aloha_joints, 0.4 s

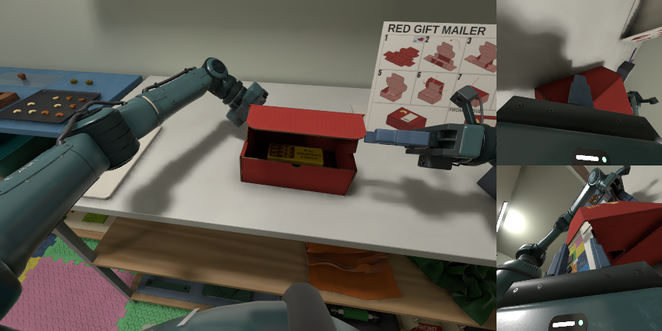R joints 35 37 -16 95 126 -76 -22, 472 -135 161, -1 100 -3, 79 -2 -62, 40. L joints 78 17 -70 39 118 -76 14, 634 60 45, 0 -77 -64, 0 -64 77, 0. Torso joints 240. Base. Head 12 43. Camera 110 17 393, 72 15 -68, 21 -98 0
[1.359, 0.303, -1.216, 0.688, 2.059, -1.327, 0.244, 0.00, 0.616, 0.647, -0.284, 1.649, 2.193, -1.319, -0.392, 0.37, 0.240, 0.000, 0.000, 0.000, 0.212, 0.750]

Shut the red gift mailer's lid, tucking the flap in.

[1.359, 0.304, -1.216, 0.689, 2.059, -1.327, 0.244, 0.00, 0.953, 0.653, -0.405, 1.483, 2.092, -1.543, -0.380, 0.87, 0.240, 0.000, 0.000, 0.000, 0.212, 0.750]
